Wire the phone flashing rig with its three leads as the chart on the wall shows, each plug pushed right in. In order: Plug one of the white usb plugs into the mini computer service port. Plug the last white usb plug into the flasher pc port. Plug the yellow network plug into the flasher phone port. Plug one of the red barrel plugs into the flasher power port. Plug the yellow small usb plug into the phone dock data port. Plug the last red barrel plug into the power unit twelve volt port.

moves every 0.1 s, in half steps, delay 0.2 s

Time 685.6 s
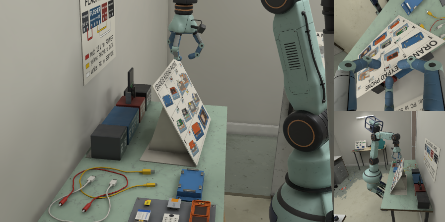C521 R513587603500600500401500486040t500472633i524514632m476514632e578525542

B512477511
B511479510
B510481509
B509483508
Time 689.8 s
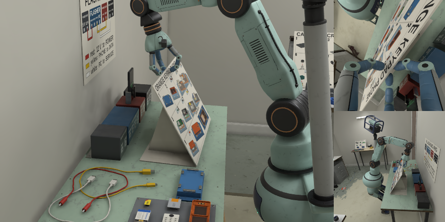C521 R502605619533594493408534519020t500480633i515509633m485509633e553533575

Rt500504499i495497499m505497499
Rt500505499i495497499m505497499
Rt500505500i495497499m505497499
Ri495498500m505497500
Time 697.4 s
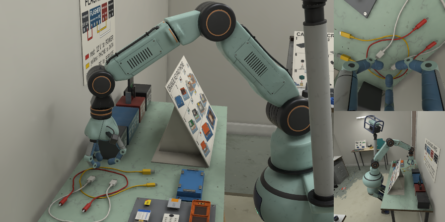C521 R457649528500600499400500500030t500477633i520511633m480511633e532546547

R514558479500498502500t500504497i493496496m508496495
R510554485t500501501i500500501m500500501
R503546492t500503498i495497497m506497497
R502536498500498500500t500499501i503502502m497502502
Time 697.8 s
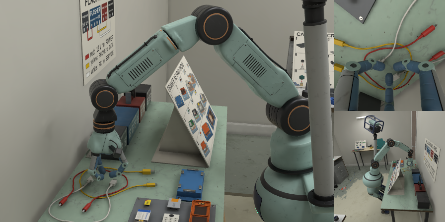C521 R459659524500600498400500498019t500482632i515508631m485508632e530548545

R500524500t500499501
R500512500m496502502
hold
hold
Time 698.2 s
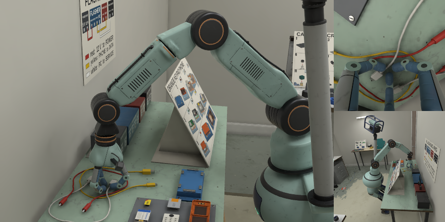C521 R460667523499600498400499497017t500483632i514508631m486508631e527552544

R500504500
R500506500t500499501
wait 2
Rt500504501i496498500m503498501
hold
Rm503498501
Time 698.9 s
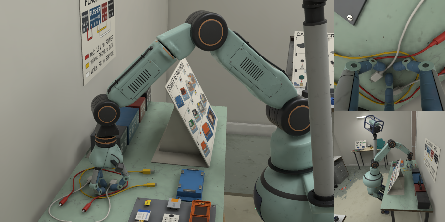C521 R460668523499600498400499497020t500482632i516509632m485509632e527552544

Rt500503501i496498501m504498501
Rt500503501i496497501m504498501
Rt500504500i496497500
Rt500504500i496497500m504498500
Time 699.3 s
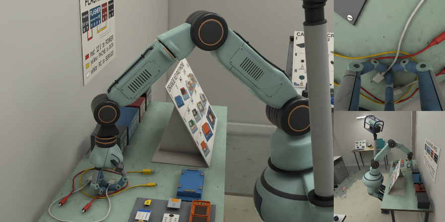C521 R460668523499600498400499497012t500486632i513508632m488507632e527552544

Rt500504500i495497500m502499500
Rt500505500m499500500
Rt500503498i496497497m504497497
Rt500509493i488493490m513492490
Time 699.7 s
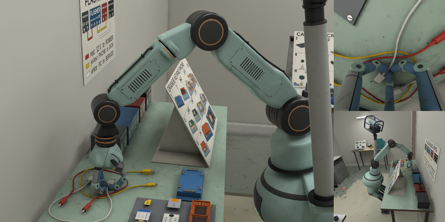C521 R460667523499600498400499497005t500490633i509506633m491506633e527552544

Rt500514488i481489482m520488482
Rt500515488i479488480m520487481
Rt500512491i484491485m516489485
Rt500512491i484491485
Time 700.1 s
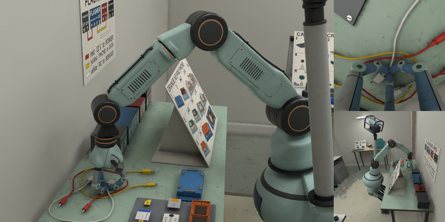C521 R460668523499600498400499497000t500493630i505503630m495504630e527552544

Rt500513490i483491484m517489484
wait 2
Rt500502499i495498498m504497498
Rt500508495i488494491m511492491
Rt500513490i482490483m517489484
Rm518489483
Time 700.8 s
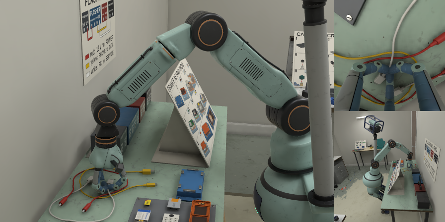C521 R460668523499600498400499497000t500493631i505502631m495504630e527552544

R500500500
R500494500
R500484500t500512491i483491485m516490485
R500474500t500509494i487493490m512492490
R500468500t500505497i491496494m508495495
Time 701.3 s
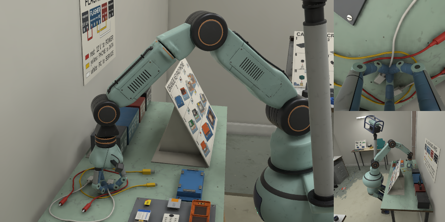C521 R460667523499600498400499497000t500493631i505502631m495504630e527552544

R500464500
R500472500t500506496m508494494
hold
hold
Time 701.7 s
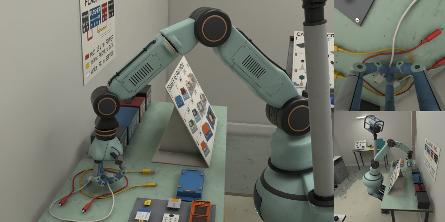C521 R460661523499600498400499497000t500492631i505502631m495504631e530549545

hold
hold
R510488517
R520478538500502500500
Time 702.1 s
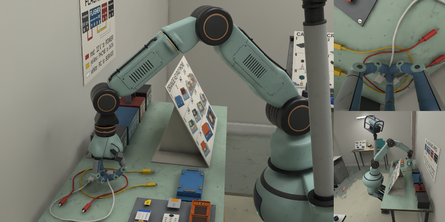C521 R460660523499600498400499497000t500492631i505502631m495504631e530548545

R531476562
R538480577500502500500
R540482587502504500500
R542484591
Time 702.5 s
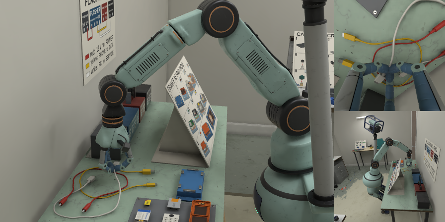C521 R465655533499600498400499498000t500492631i505502631m495504631e535544549

R540488593502502500500t500507495i490495492m509494492
R538490595502502500500t500506496i491495493m508494494
R534492594502502500500t500508495i489494492m510493492
R529494596502502500500t500507495i490495492
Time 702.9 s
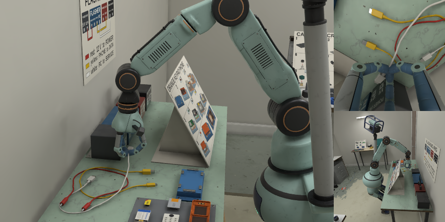C521 R473652553498600498400498500000t500492631i505502631m495504631e543537556

R525496599504502500500t500506496i491495493m508494494
R521498599t500507495i490495492m509494492
R517500599502502500500t500509494i488494490m511492491
R515500598502504500500t500507495i490495492m510494492
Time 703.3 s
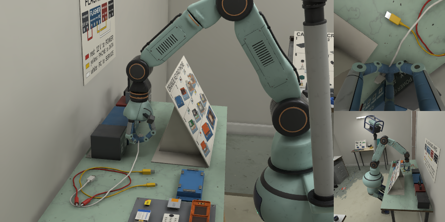C521 R479651572497600499400497502000t500492631i505502631m495504631e548534563

R515500602t500507496i491495493m509494494
R515500602504502500500t500507495i490495492m509494492
R515500600504504498500
R513498600t500507496i491495493m509494493
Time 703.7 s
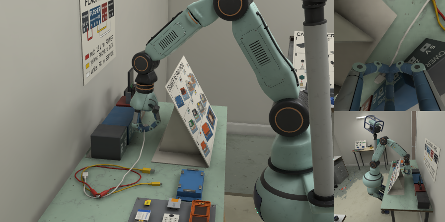C521 R483651597497600500400497503000t500492632i505502632m495504631e549535569

R513498598502502500500t500508494i489494491m511493491
R513500600502504500500t500508495i490495492m510493492
R515498602t500507496i491495493m509494494
R515498602504500500500t500507495i490495492m510493492
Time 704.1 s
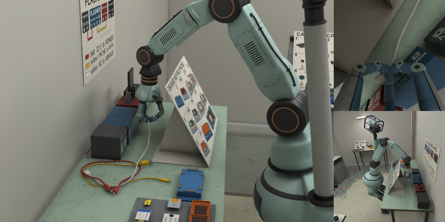C521 R485651619497600501400497506000t500493632i505502631m495504631e547537577

R517500599504492500500t500507496i491495493m509494493
R517500595504484500500t500508494i488494491m511493491
R518502593504474500500t500510493i486493489m513492489
R517504584504464500500t500508494i488494491m511493491
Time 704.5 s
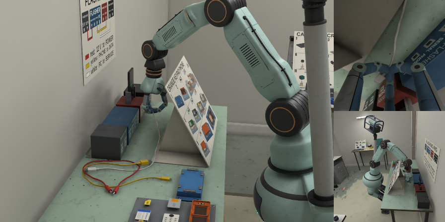C521 R488651638497600502400497504000t500493632i505502632m495504631e545542587

R517506578504456498500t500510493i486493489m513492489
R518508571504450498500t500512492i485492487m515490487
R517510564504444500500t500513490i483491484m516489485
R515508560506442501500t500514489i481490482m518488483
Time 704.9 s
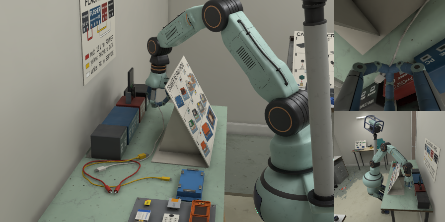C521 R492652659496600503404497474000t500493632i505502632m495504631e545548597

R516508556506440499500t500515488i480489481m519488481
R516510554506438499500
R514512552506436499500
R514512550506436499500
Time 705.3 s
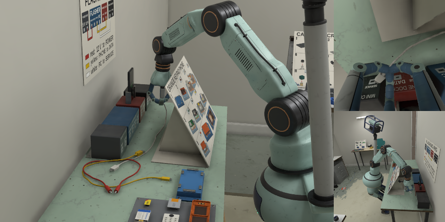C521 R495654671495600503421498439000t500493632i505502632m495504631e545553605

R513514546504438496500
R513514546504440496500
R510514539504446498500
R507514531504456500500
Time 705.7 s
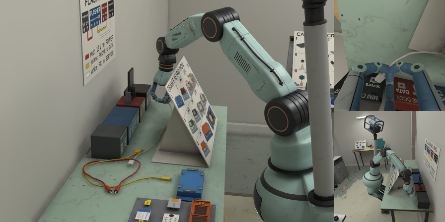C521 R498657683494600504463502407000t500493632i505502632m495504631e546559612

R501514522504468500500t500514490i482490483m518489484
R496514516504478500500t500512491i484491485m516490486
Rt500511492i485492487m514491488
Rt500507495i490495492m510494492
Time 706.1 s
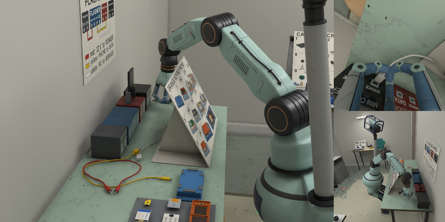C521 R499660689493600504492504400000t500493632i505502632m495504632e546564617

Rm509494493
R500500500
hold
hold
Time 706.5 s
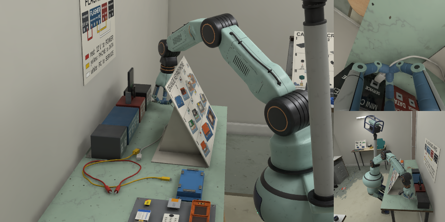C521 R499660690493600505495505400000t500493632i505502632m495504632e546565617

hold
hold
R492506497506496503500
R486510496509494505500
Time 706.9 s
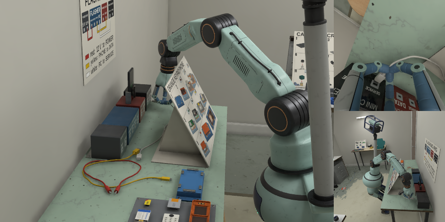C521 R499661690493600505495505400000t500493632i505502632m495504632e546565617

R488506497
R492502499504500502500
R492502501
R492502499500500500500
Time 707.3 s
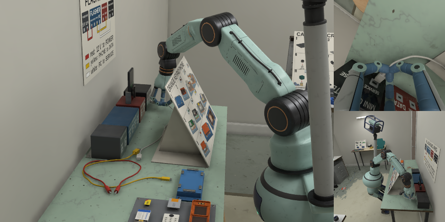C521 R497662689490599509497509400000t500493632i505502632m495504632e545564616

R492502499
R494504499
R494502501
R494500501
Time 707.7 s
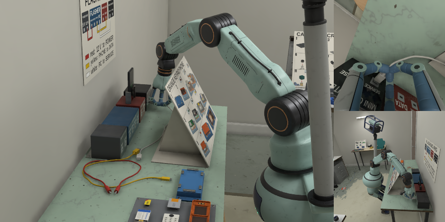C521 R495662689490599510497509400000t500493632i505502632m495504632e544564616

hold
hold
R494498501500492500500t500509494i488494491m511492491
R490498503500484500500t500507495i490495492m509494493
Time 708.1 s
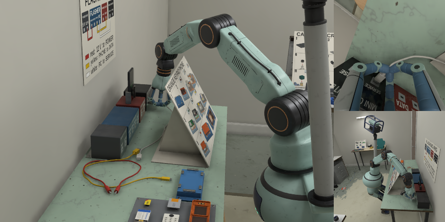C521 R494663689490599510497509400000t500493632i505502632m495504632e544565616

R487498505500474500500t500509494i488494490m511492491
R487498505500468500500t500510492i486492488m513491488
R483500504500464500500t500512491i484491486m515490486
R481500504500466500500t500513490i482490484m517489484
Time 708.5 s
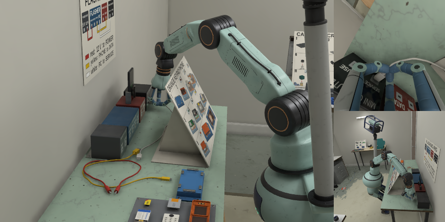C521 R493662690489599508512509401000t500493632i505503632m495504632e544566617

R479500504500478500500t500515488i481489481m519488482
R482500502i480489480m520488481
hold
R484500500m519486481
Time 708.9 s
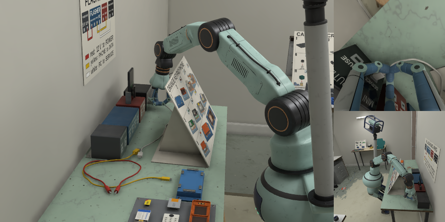C521 R492662691488599505530509405000t500494632i505503632m495505632e543569619

Ri479488480
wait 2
R490500499
R498500498
R502500496
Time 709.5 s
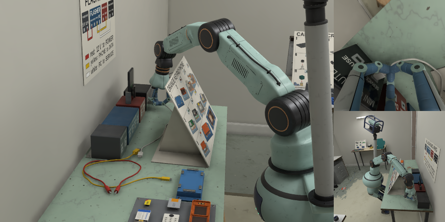C521 R492662691487599505530509405000t500494632i506503632m496506631e543569619

R506500497t500515488
R506500497
hold
hold
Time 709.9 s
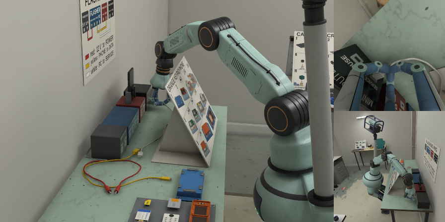C521 R492662690487599506531509405000t500494632i506502632m496505632e544568618

hold
R500500500t500516487
Rm519486480
hold
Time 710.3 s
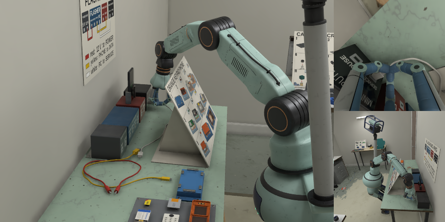C521 R492662690487599506531509405000t500493632i505502632m496505632e544568618

hold
R500500500
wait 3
Rt500515487i480489480
Rt500509491i487493487m512491487
Rt500497498i501501496m498498496
Rt500490500i510506500m489504500
Rt500488502i512508502m488505502
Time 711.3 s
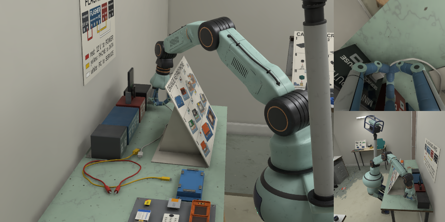C521 R492662690487599505530509405000t500493632i505502632m496505632e544568618

Rt500490502i513507503m489505503
Rt500496501i509505502m495502502
Rt500500499i506503501m499500501
Rt500502500m501500500
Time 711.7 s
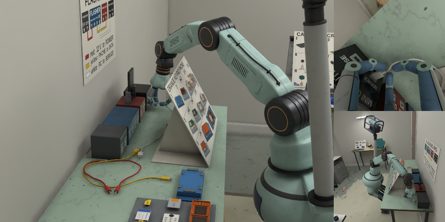C521 R492662690487599505531509405017t500483633i513508632m486508632e544568618

hold
Rt500501500i501500500
Ri500499500
Ri499499500
Ri499498500
R502496500i498498500
R504480496i498498500
